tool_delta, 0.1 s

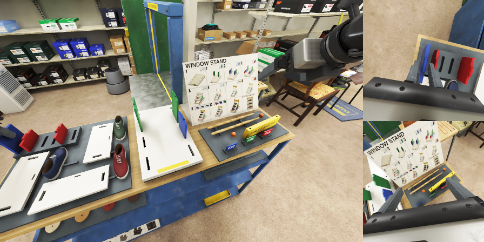R 282 157 343, 0 73 68, 100 0 0, 110. L -656 373 309, -11 94 31, 94 0 33, 24. Base. Camera 1338, 0 69 72, 100 0 0

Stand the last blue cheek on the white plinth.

R500500500 L500500508500500500476 B500500500
